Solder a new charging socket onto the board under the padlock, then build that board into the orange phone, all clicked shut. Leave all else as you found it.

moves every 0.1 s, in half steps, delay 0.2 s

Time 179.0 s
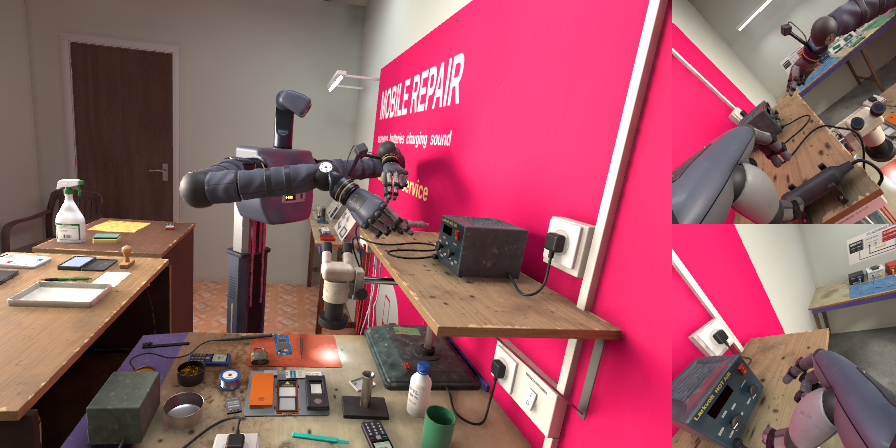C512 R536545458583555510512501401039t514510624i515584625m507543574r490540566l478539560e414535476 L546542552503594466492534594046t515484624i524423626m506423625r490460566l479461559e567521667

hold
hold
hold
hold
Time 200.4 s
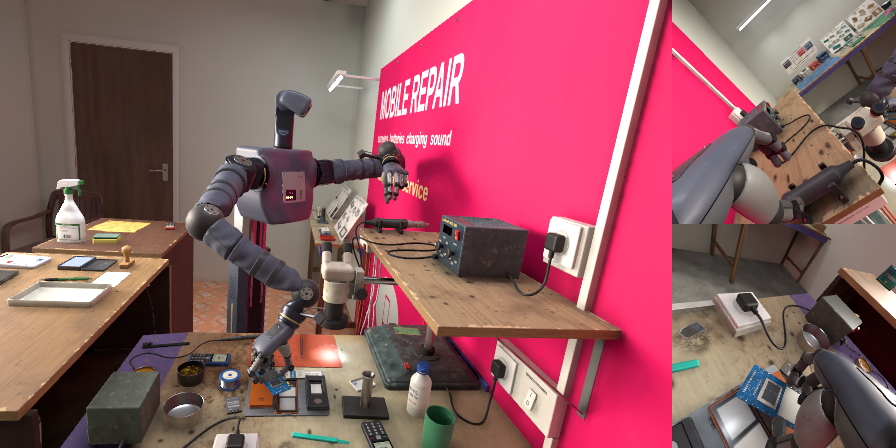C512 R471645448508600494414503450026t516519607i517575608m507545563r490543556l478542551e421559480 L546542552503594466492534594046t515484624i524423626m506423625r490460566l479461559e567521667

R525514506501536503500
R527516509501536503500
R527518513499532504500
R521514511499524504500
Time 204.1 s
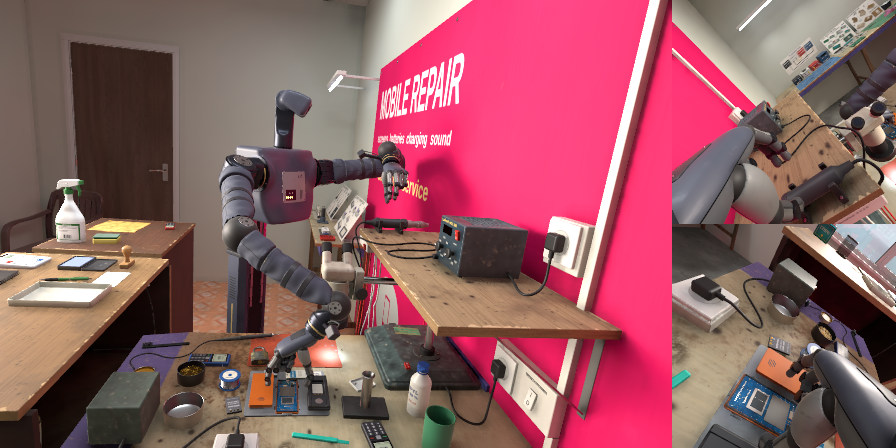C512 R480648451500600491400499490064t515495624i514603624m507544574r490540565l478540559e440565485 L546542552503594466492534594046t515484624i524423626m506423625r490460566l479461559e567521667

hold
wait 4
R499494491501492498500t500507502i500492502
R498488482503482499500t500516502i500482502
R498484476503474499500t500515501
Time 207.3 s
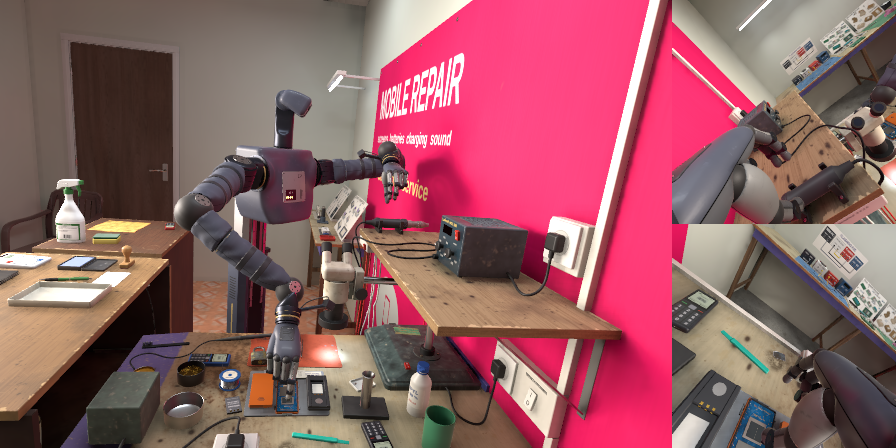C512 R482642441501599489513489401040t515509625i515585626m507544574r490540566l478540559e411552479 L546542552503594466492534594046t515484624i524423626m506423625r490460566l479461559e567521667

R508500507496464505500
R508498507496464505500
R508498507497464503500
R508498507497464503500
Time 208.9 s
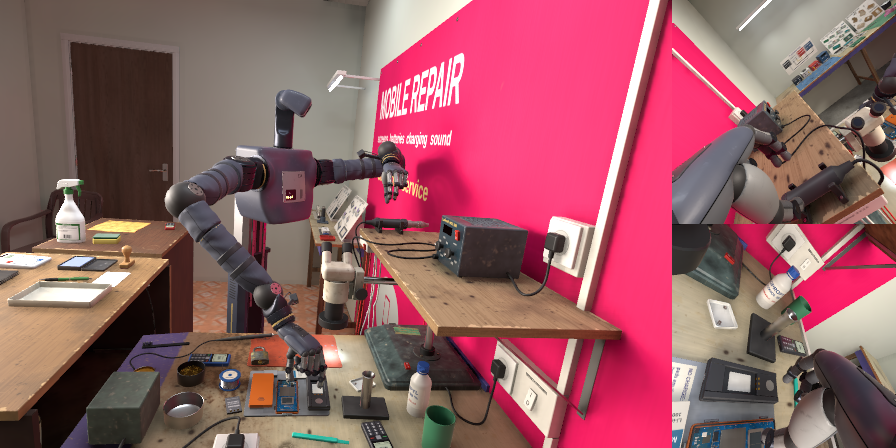C512 R491642448503598479594490468040t515509625i515585626m507544574r490540566l478540559e409544477 L546542552503594466492534594046t515484624i524423626m506423625r490460566l479461559e567521667

R518508515495466509500
R518512517495468509500
R518510517495470509500
R513510513496476507500
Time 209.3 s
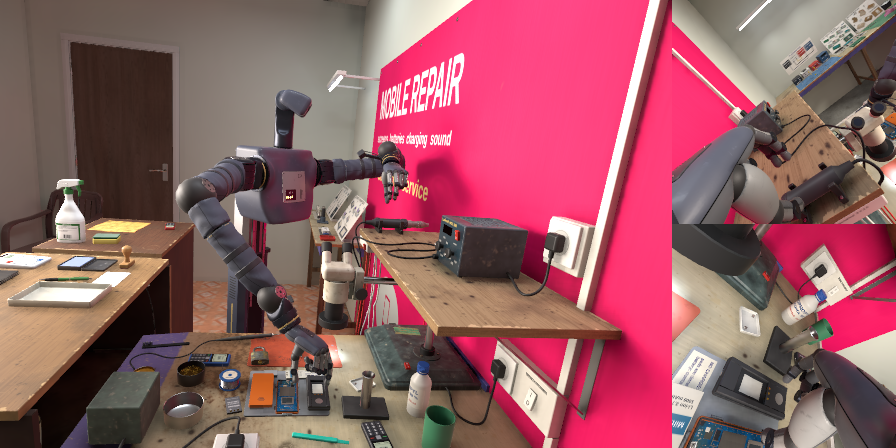C512 R495644451503597476600495494040t515509625i515585626m507544574r490540566l478540559e418540476 L546542552503594466492534594046t515484624i524423626m506423625r490460566l479461559e567521667

R510506508496484505500
R504504506499490502500
hold
R498500499500500500500
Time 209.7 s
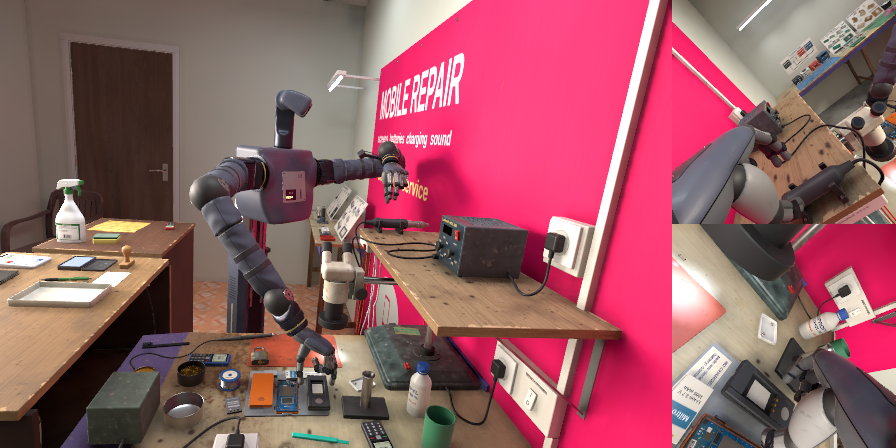C512 R498646454503596474599500510040t515509625i515585626m507544574r490540566l478540559e424539476 L546542552503594466492534594046t515484624i524423626m506423625r490460566l479461559e567521667

hold
R500502500
R504516501500502500500
R506530502500504500500
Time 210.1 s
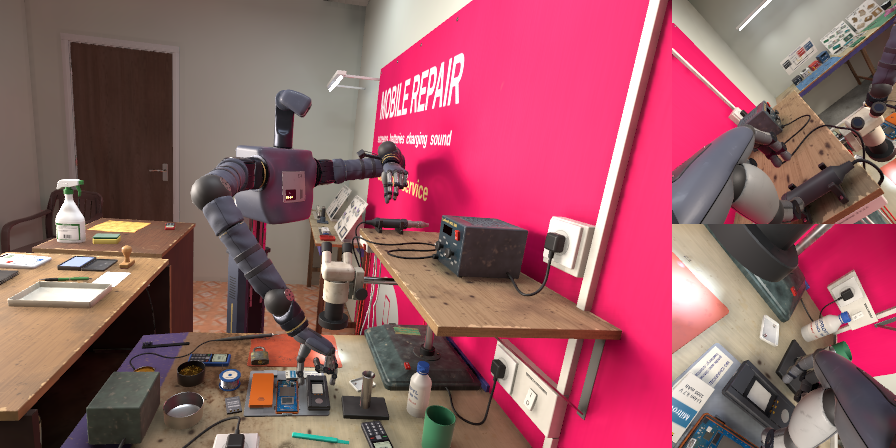C512 R498646454503597474599500511040t515509625i515585626m507544574r490540566l478540559e424539476 L546542552503594466492534594046t515484624i524423626m506423625r490460566l479461559e567521667

R506530502
R502524501
R500512500
hold
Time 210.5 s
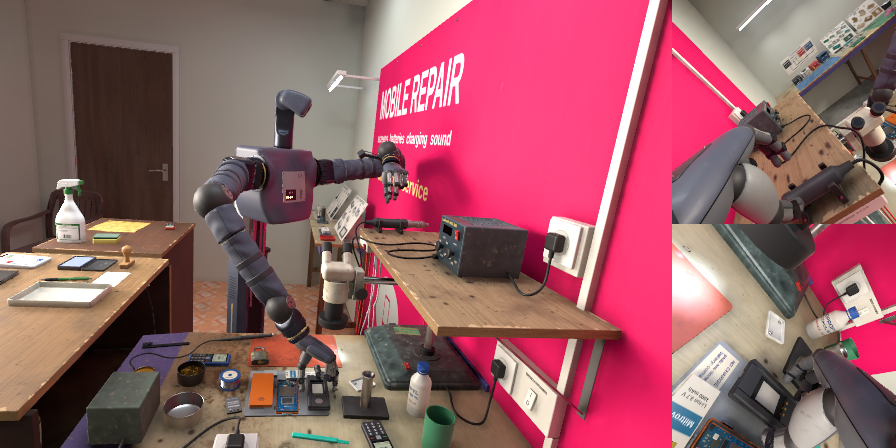C512 R499652454502597474600500509040t515509625i515585626m507544574r490540566l478540559e425545477 L546542552503594466492534594046t515484624i524423626m506423625r490460566l479461559e567521667

hold
Rt500503500i500497500
Rt500504500
Ri500496500
Rt500503500i500496500
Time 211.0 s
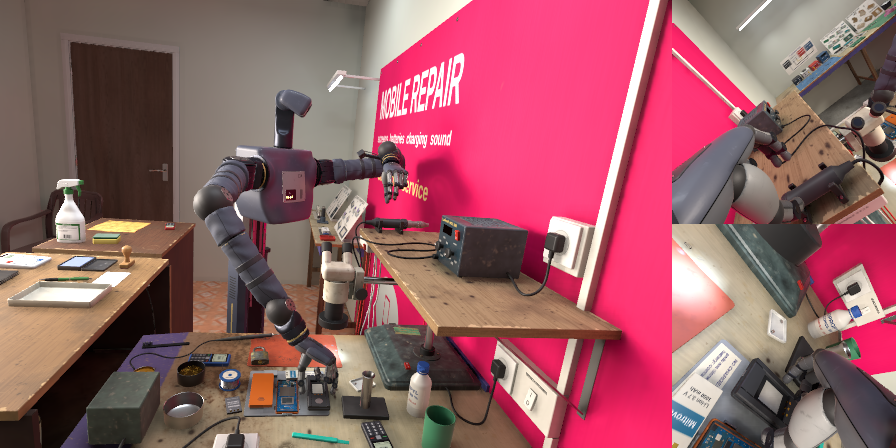C512 R499653454502597474600500509038t515511625i515583626m507544574r490540566l478540559e425545477 L546542552503594466492534594046t515484624i524423626m506423625r490460566l479461559e567521667

Rt500503500i500496500
Rt500503500i500495500
Rt500499500i499500500
Rt500507499i500492499m500500499r500500499
Rt501516498i501485498m500500497r500500497l500500498
Rt501522496i502479496l501500497
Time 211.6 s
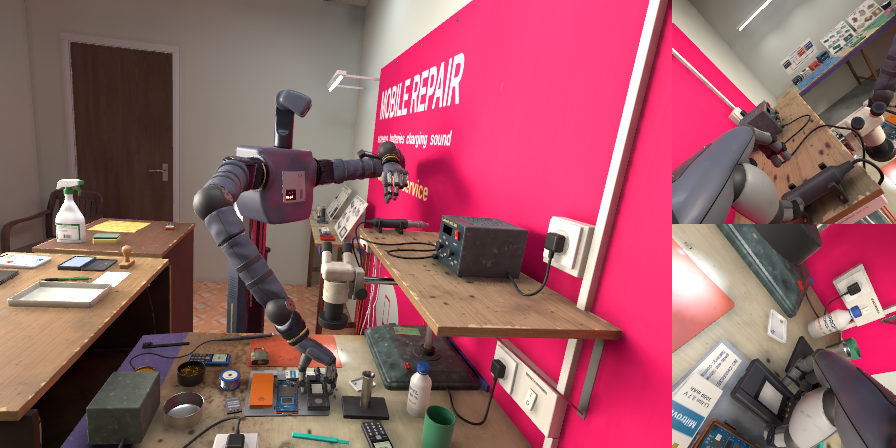C512 R499653454502597474600500509033t515513625i515579626m507544574r490540566l478540559e425545477 L546542552503594466492534594046t515484624i524423626m506423625r490460566l479461559e567521667

Rm500500497r500500497
Rt502523495i503478495m500500497r500500497l501501498
Rm500500497r500500497l500500498
Rm500500497r500500497l500500498
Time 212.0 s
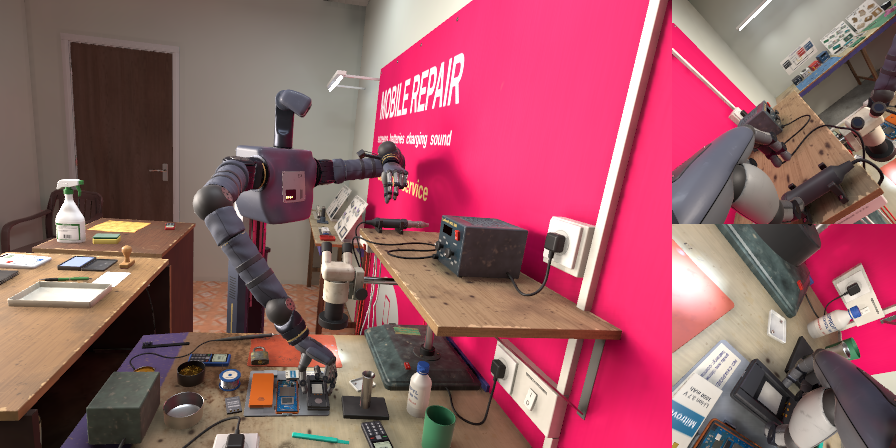C512 R499652454502597474600500509029t515516624i515577625m507544570r490540562l479540556e425545477 L546542552503594466492534594046t515484624i524423626m506423625r490460566l479461559e567521667

Rm500500497r500500497l500500498
hold
R497490501m500500497r500501497l500501498
R489476501
R470468496499500497500m500500497l500501498
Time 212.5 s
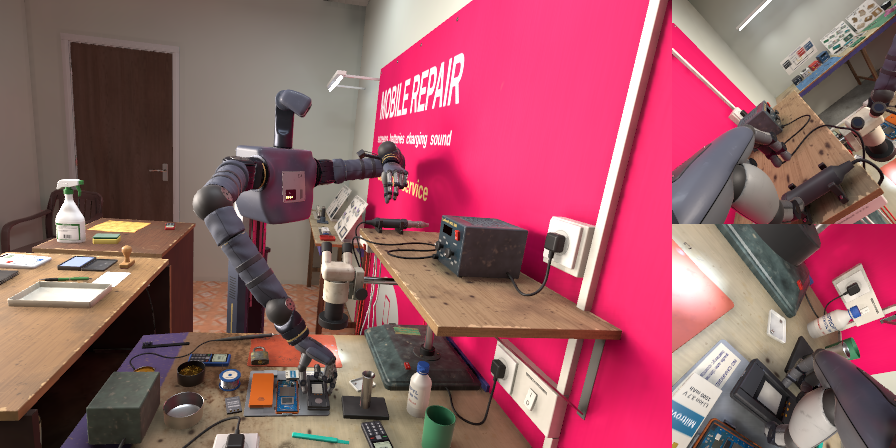C512 R498652454502597474600500509029t515516624i515577625m507544566r490540559l479540553e424544477 L546542552503594466492534594046t515484624i524423626m506423625r490460566l479461559e567521667

R444472496
R430482493m500501498r499501499l500501499
R431496491
R447510495501498503500
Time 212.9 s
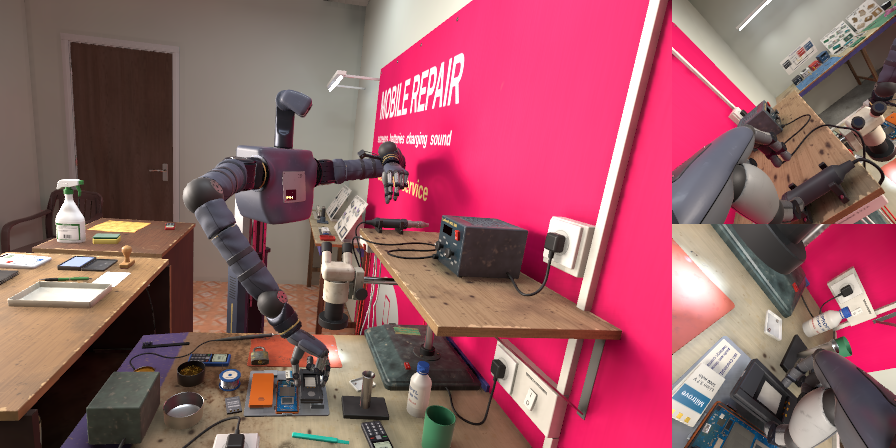C512 R490646453503596473600499509029t515516624i516577625m507544563r491540557l478541551e413540477 L546542552503594466492534594046t515484624i524423626m506423625r490460566l479461559e567521667

R469516498r500502499
R488512498
hold
hold
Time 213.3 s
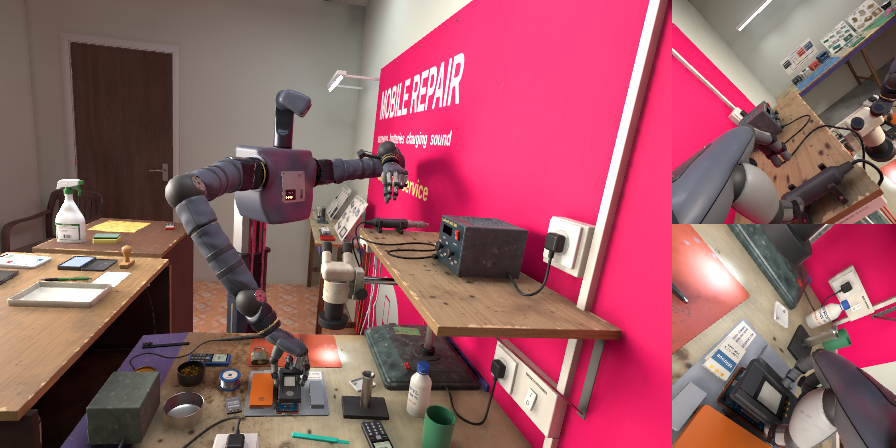C512 R480648452503596474599500510029t515516624i516577625m507545562r490542556l478542551e408541477 L546542552503594466492534594046t515484624i524423626m506423625r490460566l479461559e567521667

hold
R498510499502500501500
R498522499
R499524497
R500516500t501517497i501483497
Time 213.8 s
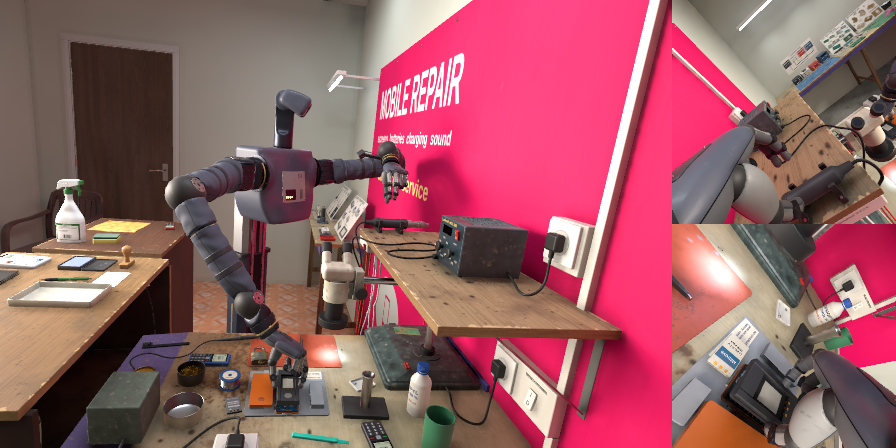C512 R480650452502597475599500510029t515516624i516577625m507545562r490543556l478542551e408542477 L546542552503594466492534594046t515484624i524423626m506423625r490460566l479461559e567521667

R500508500t500506499i500494499
Rt500499500i500501500
Rt500498500i500502500
Rt500498500i500502500
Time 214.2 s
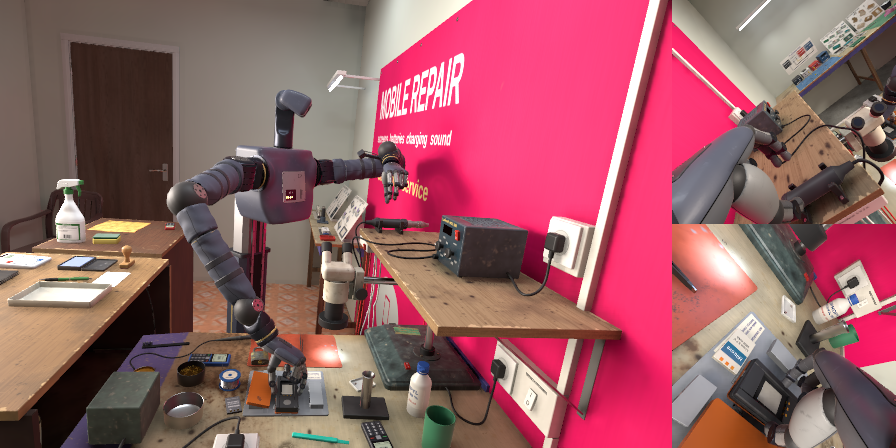C512 R480653451502597475599500510031t515516624i515578625m507545562r490543556l478542551e409545478 L546542552503594466492534594046t515484624i524423626m506423625r490460566l479461559e567521667

hold
Rt500499500
hold
hold
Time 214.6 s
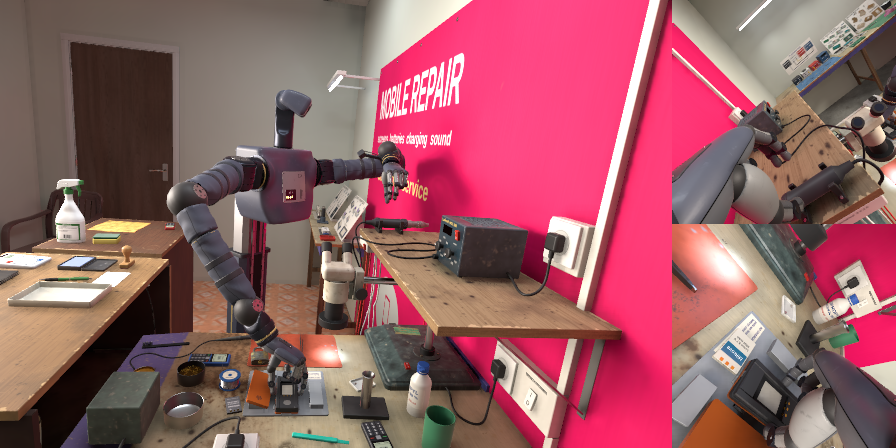C512 R480653452502597475599500510034t515514624i515580625m507545562r490543556l478542551e409545478 L546542552503594466492534594046t515484624i524423626m506423625r490460566l479461559e567521667

hold
hold
hold
R501486503501502498500
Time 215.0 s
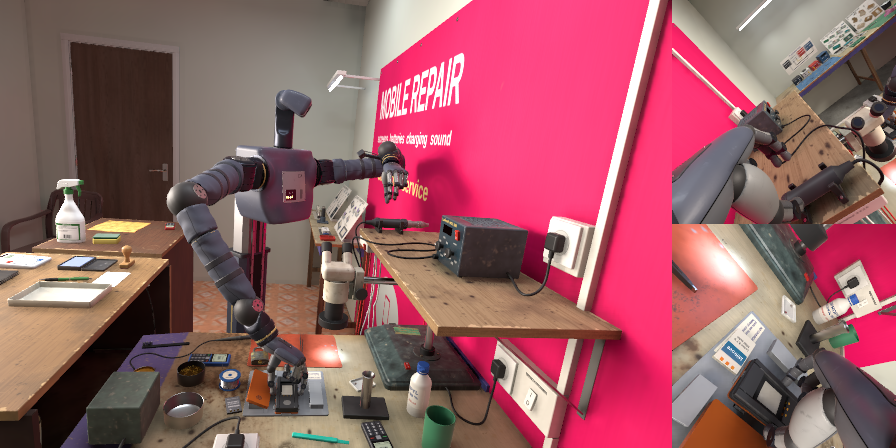C512 R480653452502597475599500510034t515513624i515580625m507545562r490543556l478542551e409545478 L546542552503594466492534594046t515484624i524423626m506423625r490460566l479461559e567521667

R503476503t500504500i500496500m500499512r500497510l501497509
R502482501t500512500i500488500
Rt500512500
Rt501506499i501494499m500500502l500500502
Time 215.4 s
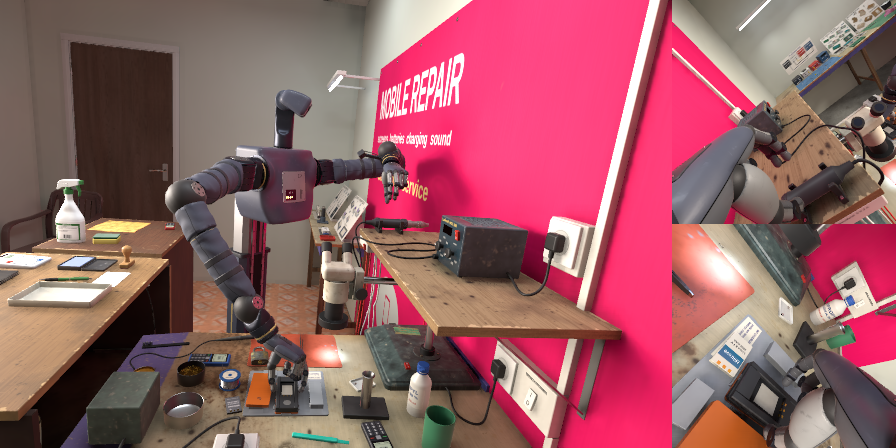C512 R480650452503597475600499509031t515515624i515578625m507543568r490541560l479540555e408542477 L546542552503594466492534594046t515484624i524423626m506423625r490460566l479461559e567521667

Rt501500500i500497500m500500501
Rt500501500i500496500
Rt500512498i501486497m500500498r500501498l500500498
Rt500501500i500499500m499500500r500500501l501500500
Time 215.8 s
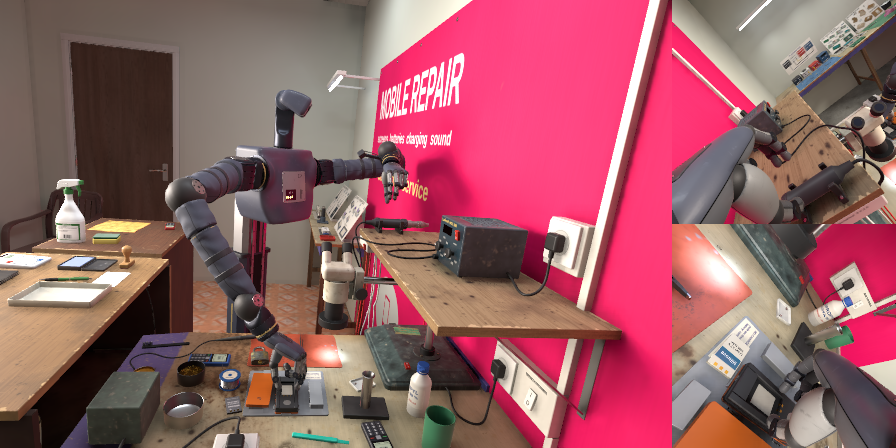C512 R480650452503597475600499509018t516523624i515569625m507543574r490540565l479539560e408542477 L546542552503594466492534594046t515484624i524423626m506423625r490460566l479461559e567521667

Rt501509498i501493498m500500499r500500499l500500499
R500504500t500496502i499508502m500500501r500500502l500500501
R500512500r500500501
R500514500t499495501
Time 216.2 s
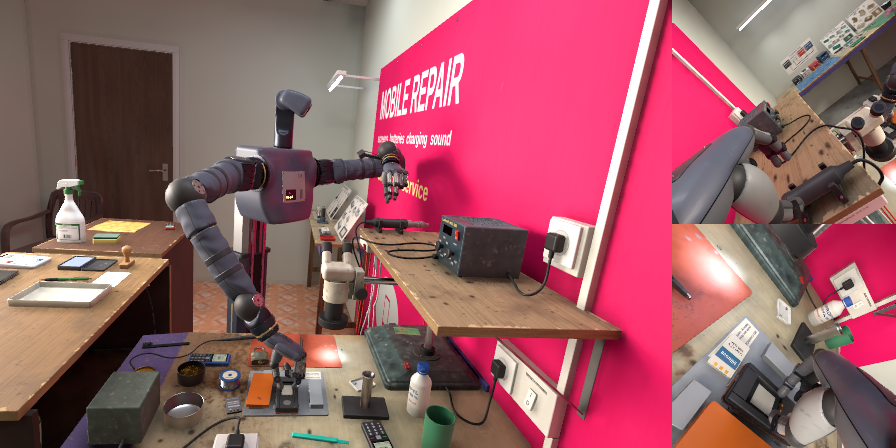C512 R480650452503597475600499509007t516530623i516561624m506543574r490540565l479539559e408542477 L546542552503594466492534594046t515484624i524423626m506423625r490460566l479461559e567521667

R497518501
R498524499t500496500i499503500
R496528499i500504501
Ri500505501
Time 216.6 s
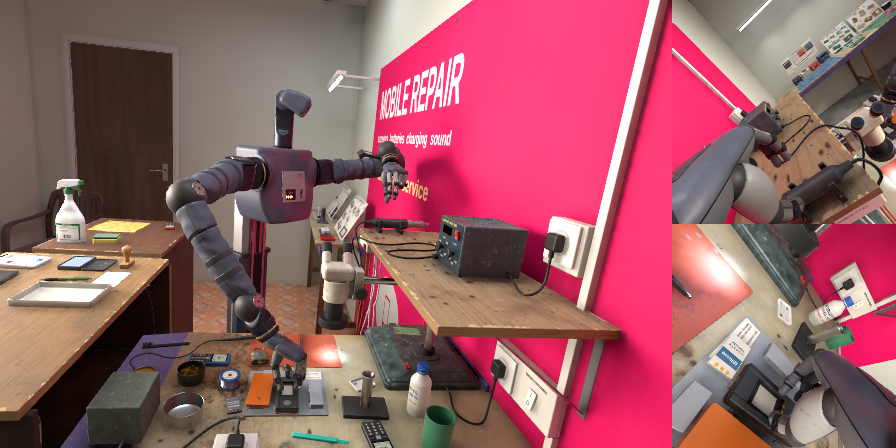C512 R481651452503597474600499509011t514528624i515565625m507543574r490540566l478539559e408544478 L546541553503594466493534594046t515484624i524423626m506423625r490460566l479461559e567520667

R497526497t501497501i499506501
Rt502496502
Ri500508502
Rt501500501i500501501 L503502491502500501500
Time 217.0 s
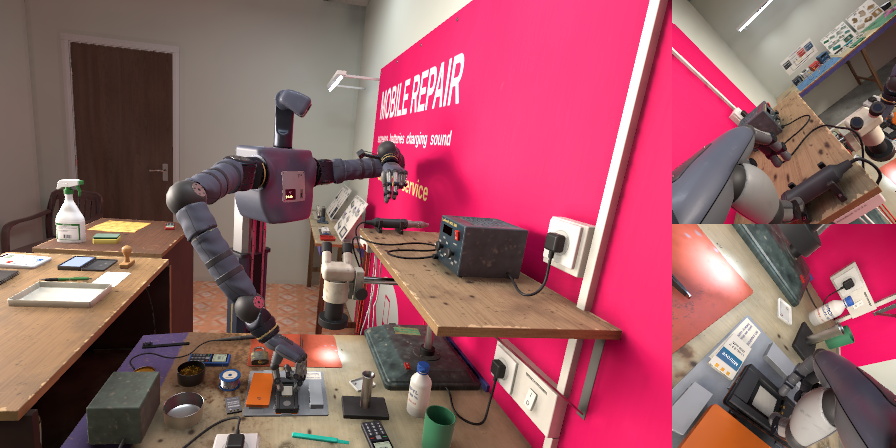C512 R481651452503597474600499509012t514527623i515565624m507544574r490540566l478539560e408544478 L546541553503594466493534594046t515484624i524423626m506423625r490460566l479461559e567521667

Rt502506499i501495499m500500498r500501498l501500498
R495524496t502508498i501493498r500500498
R495510496t502504499i501498499r500500498
R496494499t501499500i500503500m500500501r500500501l500500501
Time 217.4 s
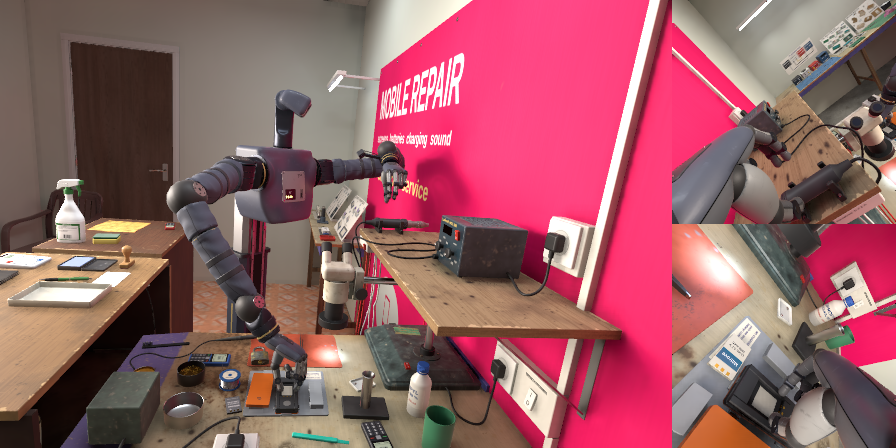C512 R481651452503597474600499509012t514527624i515564625m507544573r490540565l479539558e408544478 L546541553503594466492534594046t515484624i524423626m506423625r490460566l479461559e567520667

R499476508498498499500t501485501i499518501
R502464526492498499500t500479501i499523501m500500502r500500502
R505470554484496499500t500483501i500517501l500500501
R506484576476494496500
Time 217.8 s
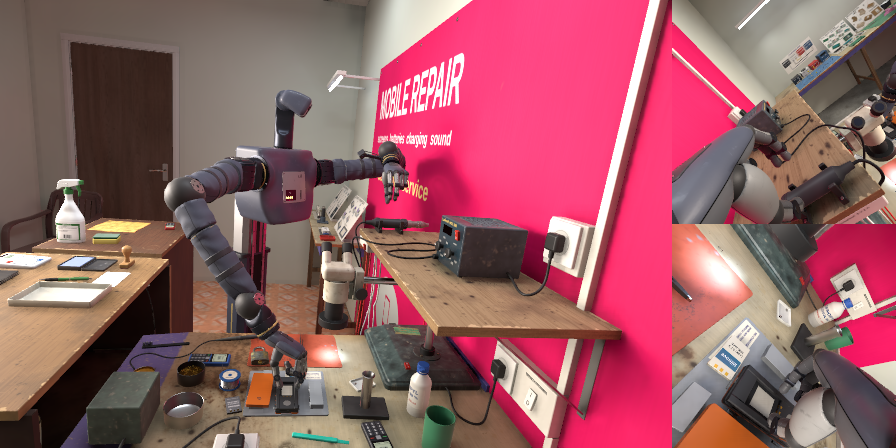C512 R481647454503596472600500510028t515517624i515577625m507544574r490540566l479539559e405540478 L546542552503594467492533594046t515484624i524423626m506423625r490460566l479461559e567520667

R507498580473494497500e464538513
R508508570476496496500e487532508
R510514552482498496500
R506518532488500498500
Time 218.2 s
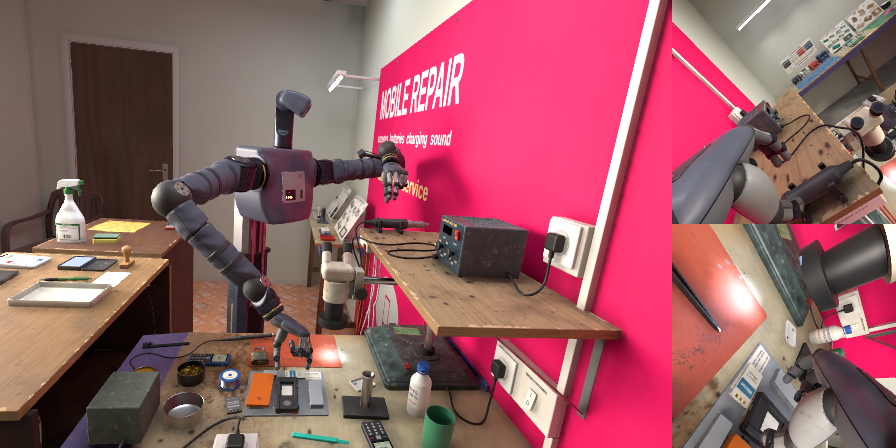C512 R482646470506589455599500514041t515508625i515585625m507544574r490540566l479539560e398547480 L546541552503594467492534594046t515484624i524423626m506423625r490460566l479461559e567520667

R503512516494500500500
hold
hold
hold
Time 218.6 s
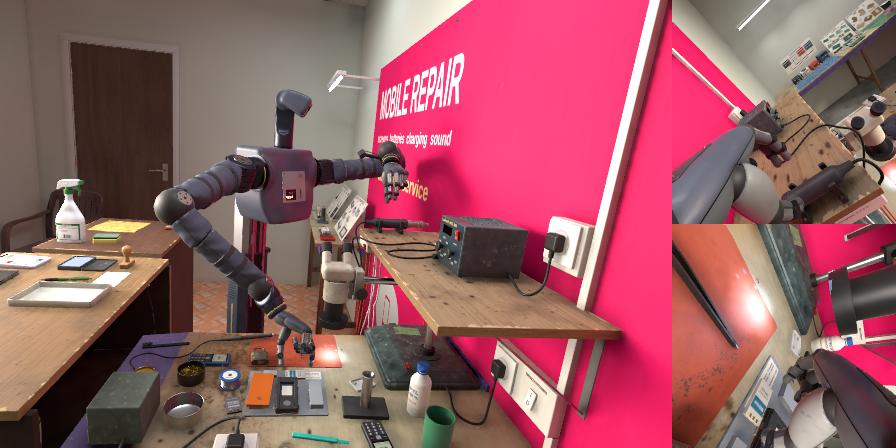C512 R483648474507587450599500514041t515508625i515585626m507544574r490540566l479539560e399550480 L546542552503594467492534594046t515484624i524423626m506423625r490460566l479461559e567520667

hold
hold
R498518499
R497534501500498500500
R499534502 L500500500
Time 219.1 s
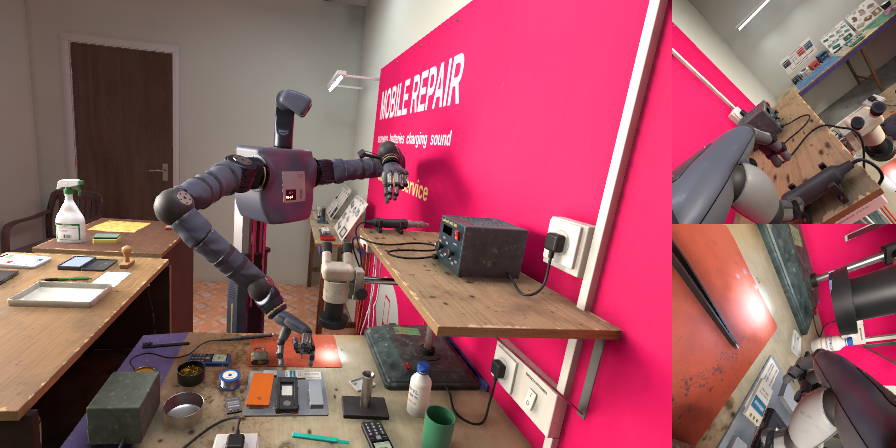C512 R483649474507587450599500514041t515508625i515585626m507544574r490540566l479539560e400551480 L546542552503594467492534594046t515484624i524423626m506423625r490460566l479461559e567520667

R500524500
R500512500
R499504502
hold
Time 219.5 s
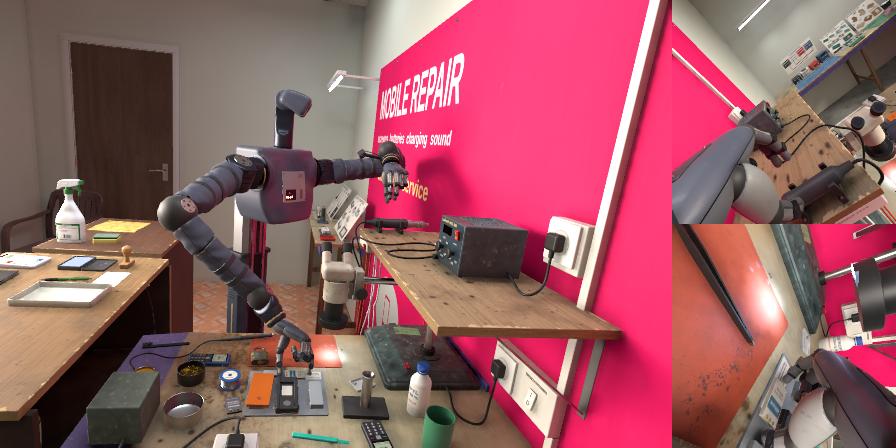C512 R483655474507587450599500515041t515508625i515585625m507544574r490540566l479539560e401554481 L546542552503594467492533594046t515484624i524423626m506423625r490460566l479461559e567520667

Rt500504500i500496500
Ri500495500
Rt501504500
Rt501504500i500495500
Ri500495500
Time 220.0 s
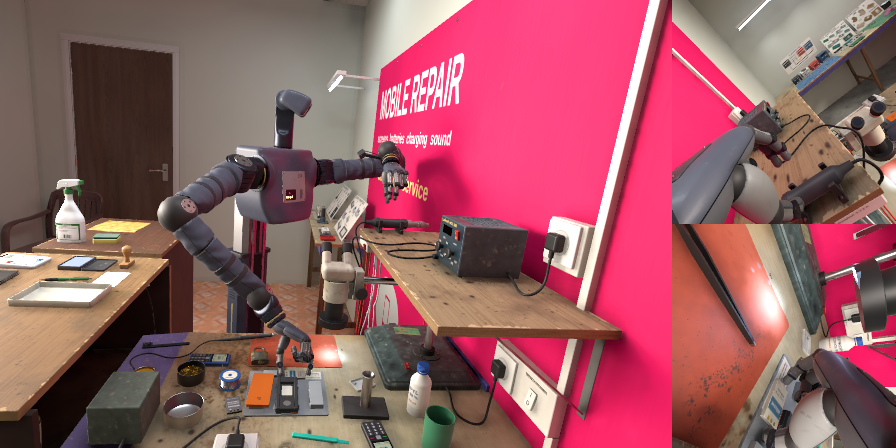C512 R483655474507587450599500515037t514511625i515582625m507544574r490540566l479539560e401554481 L546542552503594467492534594046t515484624i524423626m506423625r490460566l479461559e567520667

Rt501503500i501495500
Rt501504500i501495500
Rt501504500i501494500
Rt501500500
Rt501504500r500500499
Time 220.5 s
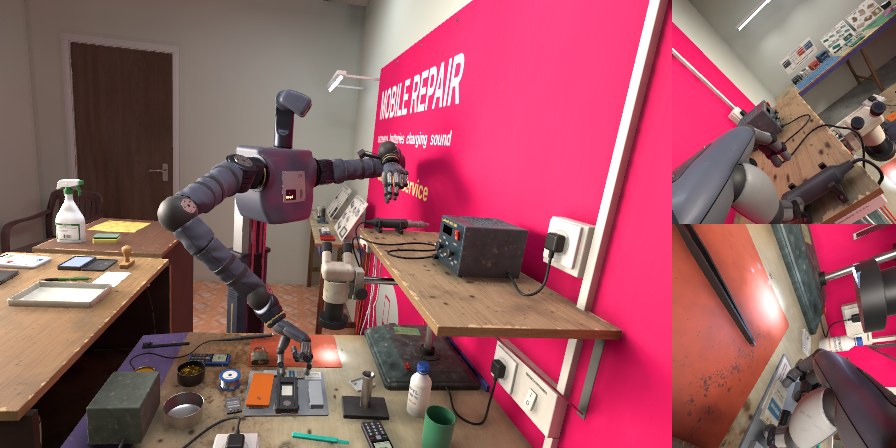C512 R483655474507587450599500515032t514513625i515577626m507544574r490540566l479539560e401554481 L546542552503594467492534594046t515484624i524423626m506423625r490460566l479461559e567520667

Rt501507499i501493499m500500497r500500497l500500498
Rt501508499i501494499
Rt501509499i501492499m500500497r500500497l501500497
Rm500500497r500500497
Rm500500497l500501498
R500500500r500501498
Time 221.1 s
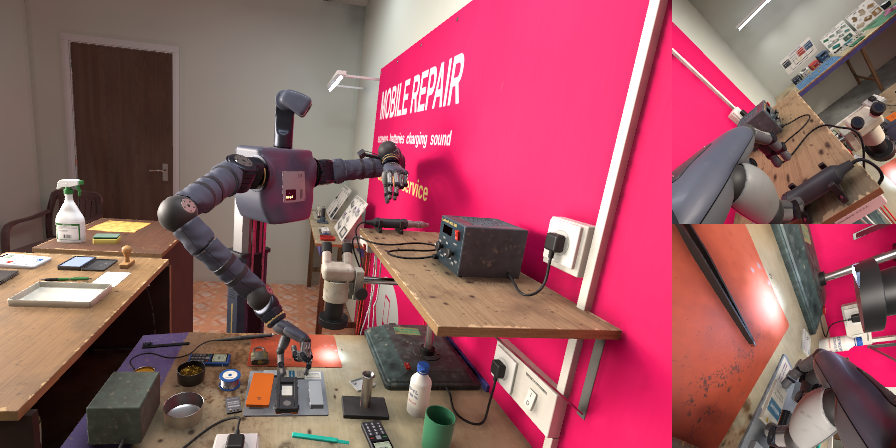C512 R483654474507587450599500515029t514515624i515576625m507544571r490540562l479539557e401554481 L546542552503594467492534594046t515484624i524423626m506423625r490460566l479461559e567520667

R500486500
R499472496500498500500t502507500i501492499m500500499l500500499
R501458484500488500500t501506499i501493499
R500452475500478500500t500507499i500493499m500500498r500501499l500501498
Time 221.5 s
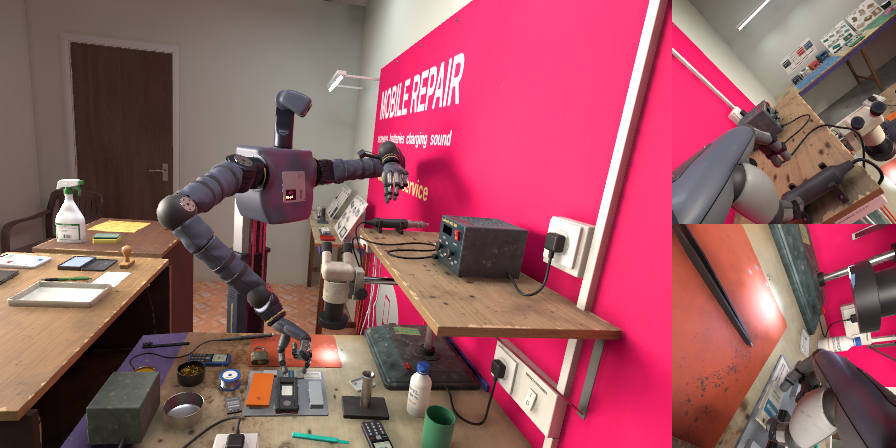C512 R483652474507587451599500515019t515522624i516569625m507544568r490541561l478540555e400552481 L546542552503594467492533594046t515484624i524423626m506423625r490460566l479461559e567520667

R498456470502472501500t499502501i499499501m499500506r500499506l501499505
R497476478502480501500t499501501i499500501
Rt500501501i500499501
Rt500504500i500496500l500500501
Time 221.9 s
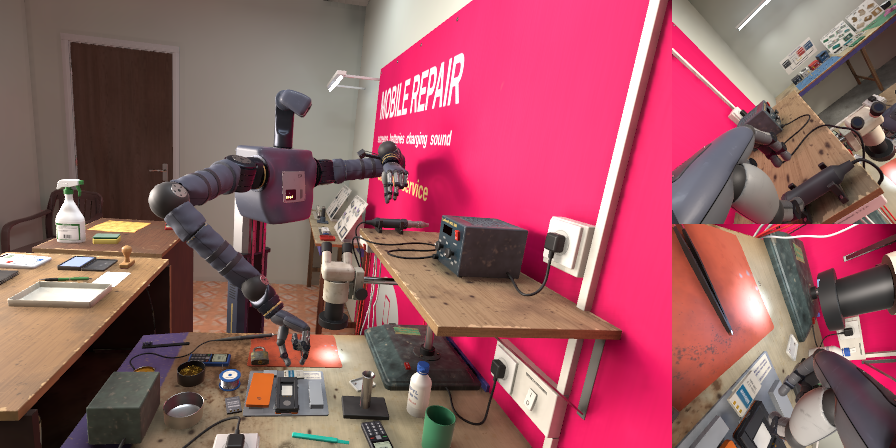C512 R483643468515587453595500531013t515526624i515566625m506543572r490540565l479539558e396545480 L546542552503594467492534594046t515484624i524423626m506423625r490460566l479461559e567520667

Rt500505500i500496500m500500501 B500500500
Rt500505500i500496500
Rt500504500i500496500
Rt500504500i500495500
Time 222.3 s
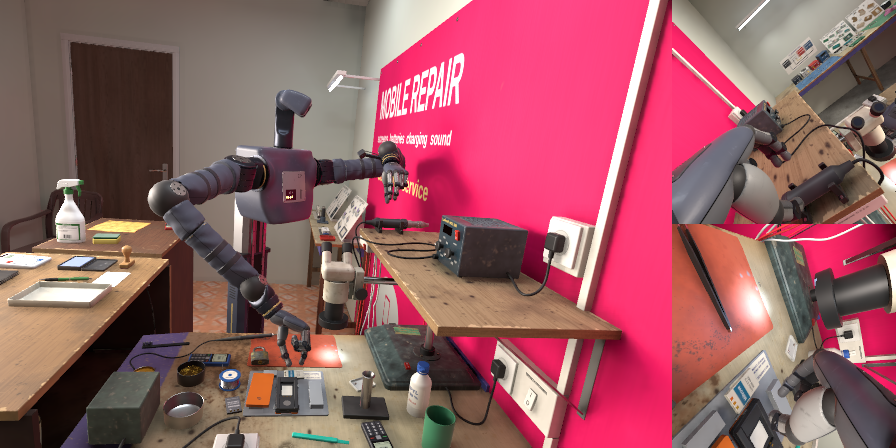C512 R483643468515587453595500531006t515531624i516561625m506543574r490540566l479539559e396545480 L546542552503594467492534594046t515484624i524423626m506423625r490460566l479461559e567520667

Rt500504500i501495500
Rt500504500i501495500
Rt500504500i501495500
Rt500504500i500495500
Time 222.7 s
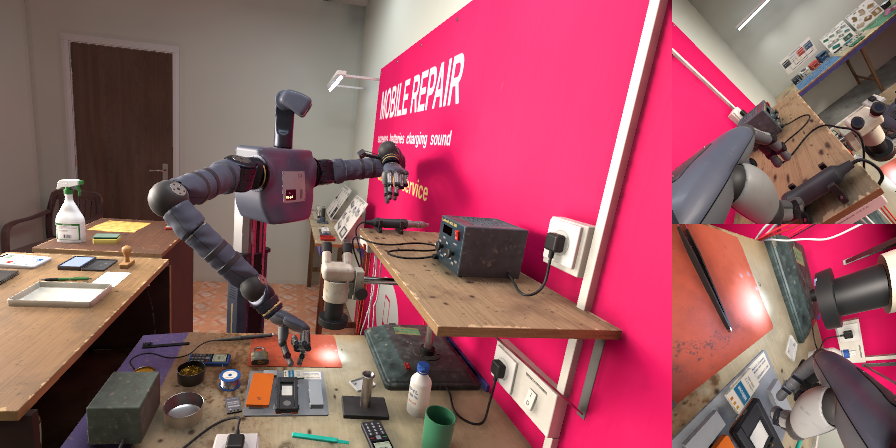C512 R483643468515587453595500531000t515536624i516556626m506543574r490540566l479539559e396545480 L546542552503594467492534594046t515484624i524423626m506423625r490460566l479461559e567520667

R499500502t500493500i499508500
R498504506500504500500t500484500i499519499
R499508508500508500500t500476500i499527499
R501510511500510500500t500479500i499524500
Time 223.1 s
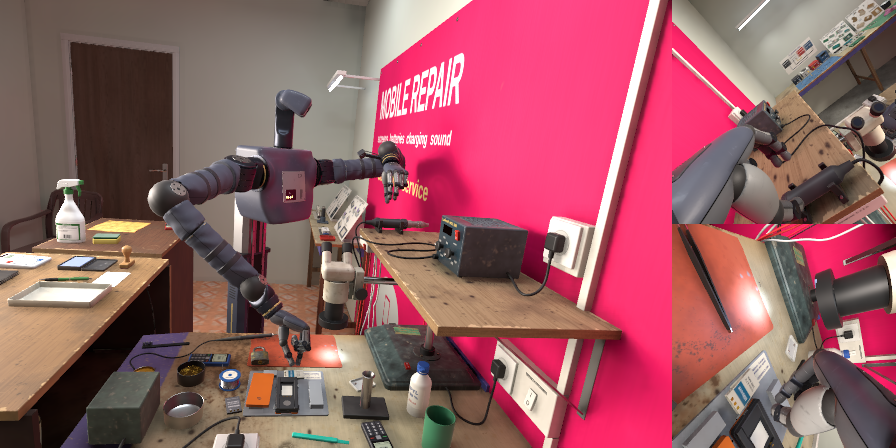C512 R483644469515587453595500530005t515532624i516560626m506543574r490540566l479539559e396545481 L546542552503594467492534594046t515484624i524423626m506423625r490460566l479461559e567520667

R501508511498510499500t500486500
R499508510498510499500
R498510512500510500500i500501500
R501508511500508500500
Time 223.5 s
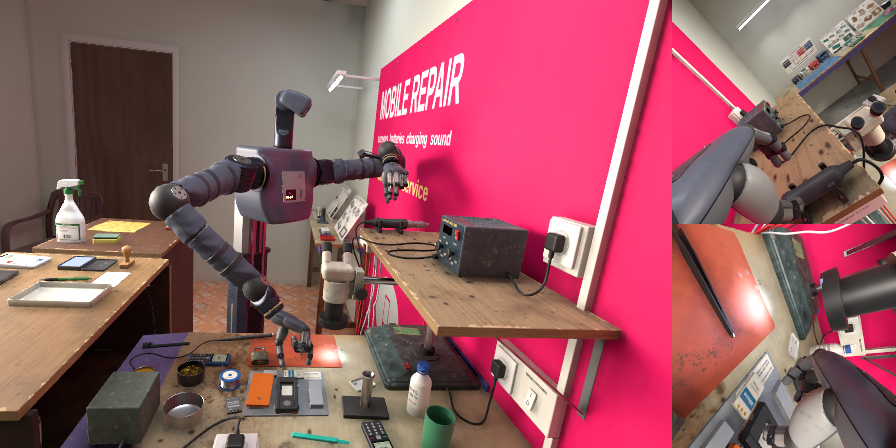C512 R482646471511587452597500523037t515511625i515583626m506543574r490540566l479539559e397548481 L546542552503594467492533594046t515484624i524423626m506423625r490460566l479461559e567520667

R501510511500508500500
R499514508498508499500
R500520506498506499500
R499522502
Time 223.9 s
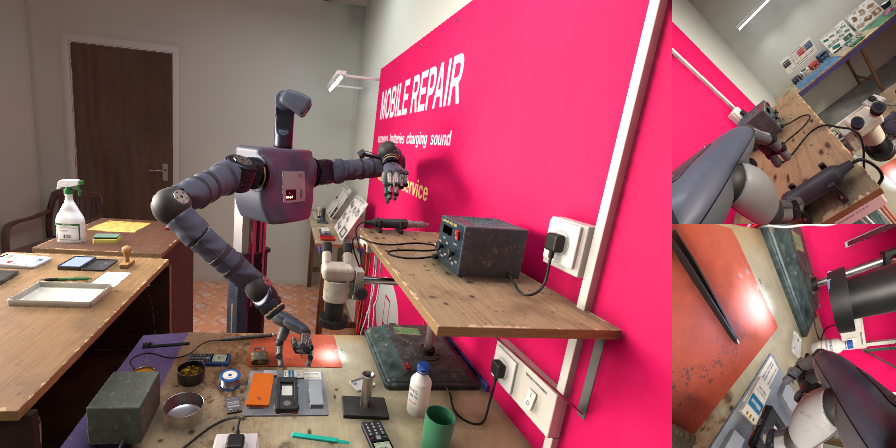C512 R482648473508587451599500517038t515510625i515583626m506543574r490540566l479539559e398550481 L546542552503594467492534594046t515484624i524423626m506423625r490460566l479461559e567520667

R499524502
R500522500
R500518500
hold
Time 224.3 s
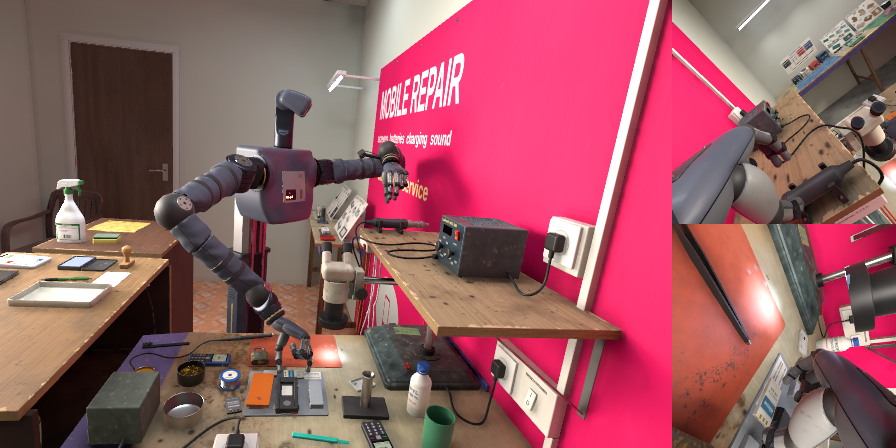C512 R482653473508586450599500515038t515510625i515583626m506543574r490540566l479539559e400554481 L546542552503594467492534594046t515484624i524423626m506423625r490460566l479461559e567520667

hold
Rt500503500i500498500
Rt500505500i500495500
Rt500505500
R500500500t500504500i500496500
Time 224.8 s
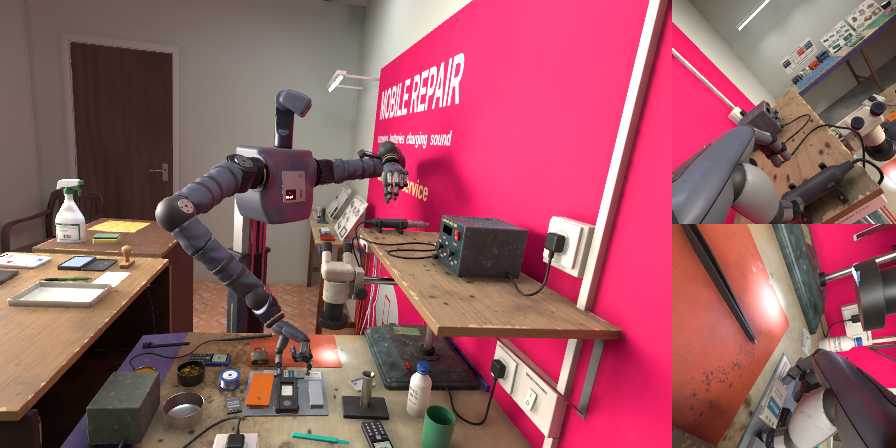C512 R482654474508586450599500516035t515512625i515581626m506543574r490540566l479539559e400555481 L546542552503594467492534594046t515484624i524423626m506423625r490460566l479461559e567520667

Ri500497500r500500499
Rt500505499i500494499m500500497r500500497l500500498
hold
R501500504t501506499i501494499m500500497r500500497l501500497
R502500511500502500500t501506500i501494500m500500497r500500497
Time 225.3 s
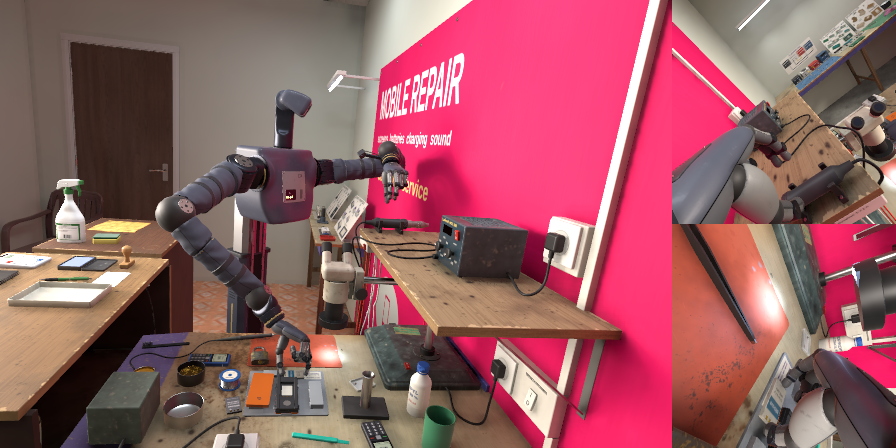C512 R482654474508586450599500516029t515516624i515577625m506543572r490540564l479539558e400555481 L546542552503594467492534594046t515484624i524423626m506423625r490460566l479461559e567520667

R503502516502504501500t501504500i501496500m500500497l501500498
R505502516502504501500i500499500r500501498l500501498
R504502514500504500500i500498500
R503504516500504500500r499501500l500501500
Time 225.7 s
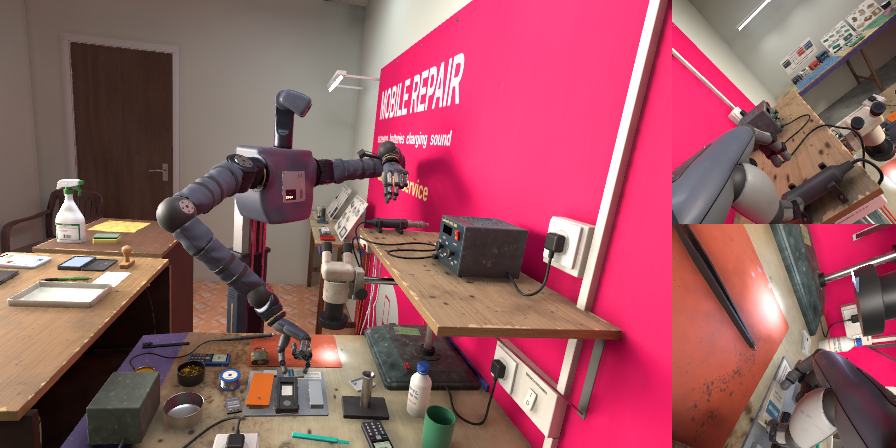C512 R483654476507587450599500513024t514519624i515573625m506543569r491540561l479539555e401555481 L546542552503594467492534594046t515484624i524423626m506423625r490460566l479461559e567520667

R502504511i500499500m500500501r499500501l500500501
Rm500500502r500500502l500500502
R499502502t502501500r500500502
Rm500500502
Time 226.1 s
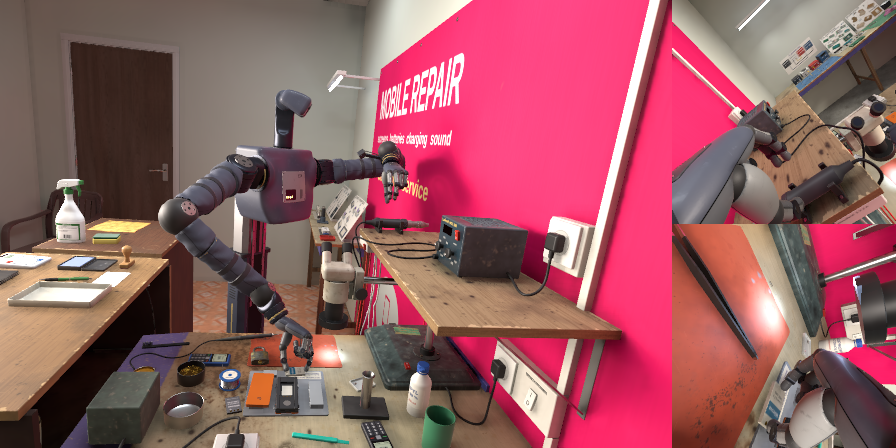C512 R483654478506586450599500511024t513519624i515573625m506543570r490541562l479540556e402556481 L546542552503594467492534594046t515484624i524423626m506423625r490460566l479461559e567520667

Rr500500501l500499501
Rm500500502r500500501
hold
Rt502500500r500500501l500500501
hold
R500502500500502500500
R499502502500504500500
hold
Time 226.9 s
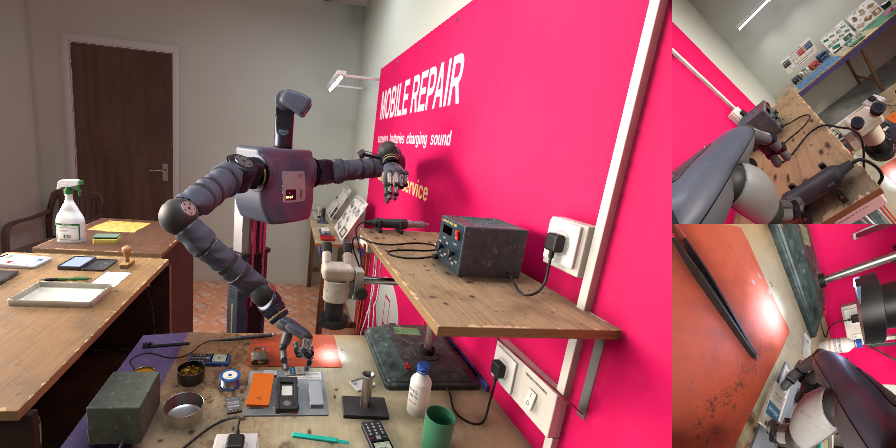C512 R483654478505586450599500511024t514519624i515573625m506543572r490541564l478539558e402556481 L546542552503594467492534594046t515484624i524423626m506423625r490460566l479461559e567520667

R499504502500502500500
R500504500500504500500
R500502500500504500500
R499502502500504500500
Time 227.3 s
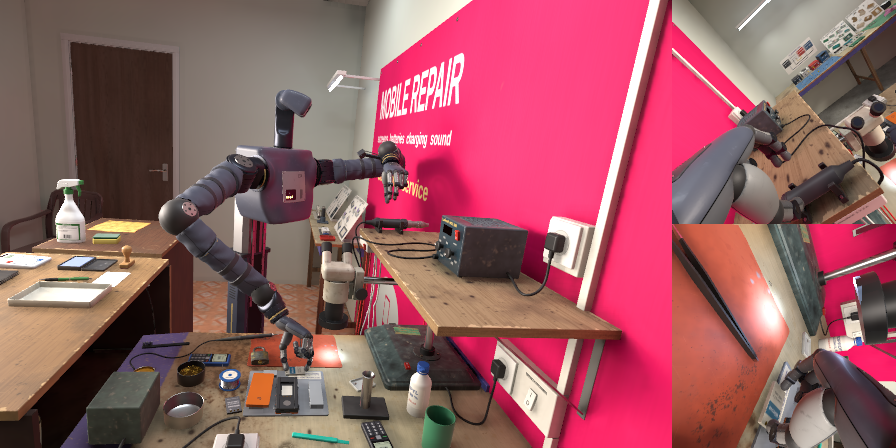C512 R483654478504586450600500508024t513519624i515573625m506543572r490541564l478539558e402557481 L546542552503594467492534594046t515484624i524423626m506423625r490460566l479461559e567520667

hold
R499502502502504501500
R499502502502504501500
R501502503500504500500
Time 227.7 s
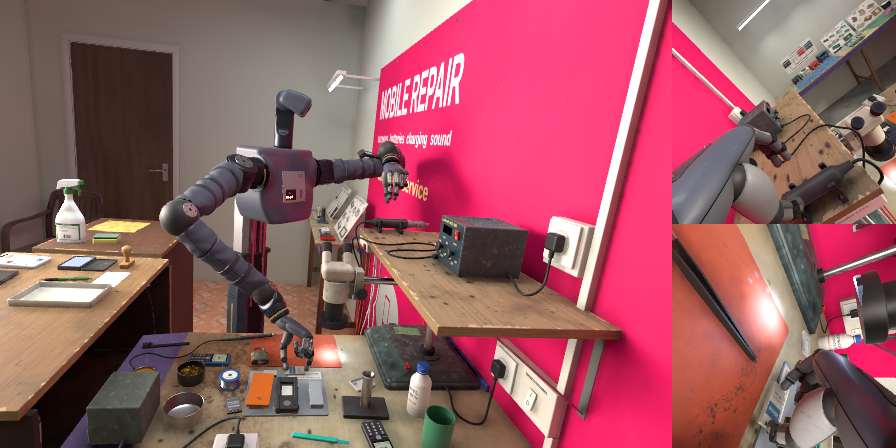C512 R483654479503587450600500506024t513519624i515573625m506543572r490541564l478539558e403557481 L546542552503594467492534594046t515484624i524423626m506423625r490460566l479461559e567520667

hold
R500502500501504498500
R500502500
R499502502500504500500
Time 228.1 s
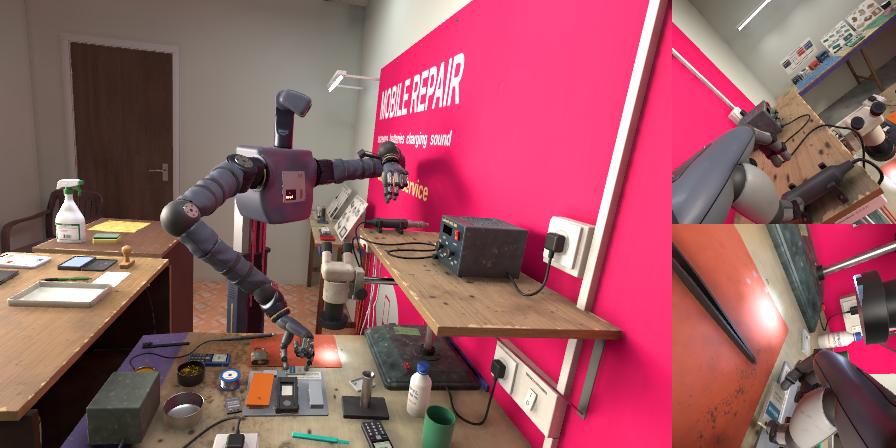C512 R484654479502587450600500503024t513519624i515573625m506543572r490541564l478539558e403557481 L546542552503594467492534594046t515484624i524423626m506423625r490460566l479461559e567520667

Ri500500501
R499496502t502498501i500503501m500500501r500500501
R497490501500498500500t502493501i500508500m500500502l501500501
R496490499500496500500t501490500i500511499r500500502
